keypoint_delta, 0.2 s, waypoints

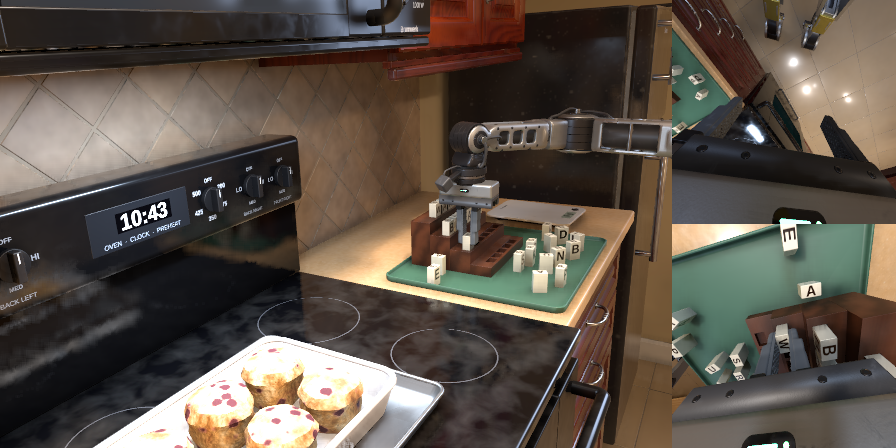R 254 394 1141, 0 100 0, -83 0 55, 16. L 547 194 785, 0 100 0, 25 0 -97, 110. Camera 470, -2 29 96, 100 6 0

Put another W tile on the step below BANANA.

R500501501506500494494500503 L500500501
